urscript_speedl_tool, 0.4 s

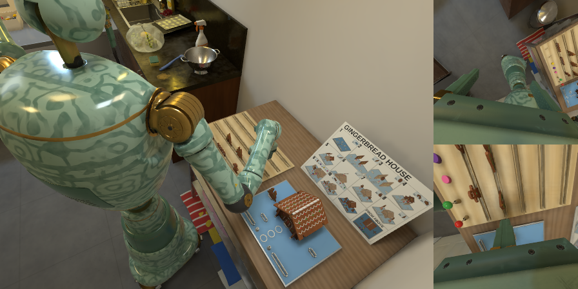R 215 811 569, 1 100 -1, 88 0 47, 0. L -431 422 843, 0 100 0, 96 0 -29, 110. Base. Camera 942, 3 77 64, 100 -3 0

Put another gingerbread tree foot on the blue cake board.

speedl(in_tool([0.217, -0.008, 0.003, 0.00, 0.00, 0.00]), a=5) # right
rq_move(255) # right
speedl(in_tool([0.000, 0.000, 0.000, 0.00, 0.00, 0.00]), a=5) # left
rq_move(0) # left
set_base([0.000, 0.000, 0.000])
